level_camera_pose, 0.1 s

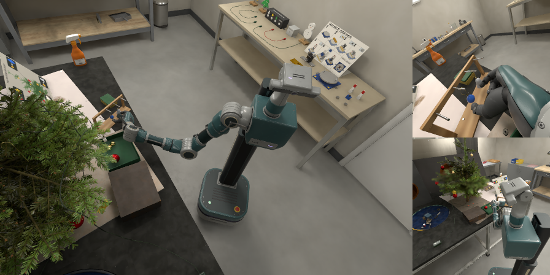R -372 1059 884, -80 47 36, 41 0 91, 26, tips 15 19 124, 15 75 125, 7 43 74, -10 41 66, -21 39 60. Base. Camera 1137, 12 80 59, 99 -15 0
R407765471420547536541500591026t500500500i500500500m500500500r500500500l500500500 B500500500

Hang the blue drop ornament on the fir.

R402769473418545536541500591026i500499500
